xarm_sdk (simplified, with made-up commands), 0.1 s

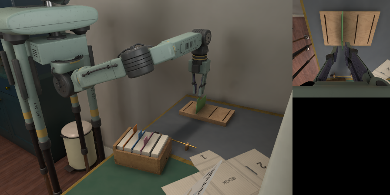R 532 472 136, 0 0 -100, 97 25 0, 20. Base. Camera 1149 -351 568, -70 58 -41, 65 76 -5
arm.set_servo_cartesian([531.5, 472.0, 135.8, 180.0, 0.1, 104.2])
arm.set_gripper_position(142)
base.move(0.0, 0.0, 0.0)

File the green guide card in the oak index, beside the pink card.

arm.set_servo_cartesian([532.0, 471.4, 130.5, 180.0, -0.1, 104.4])
base.move(-0.1, -0.1, 0.0)
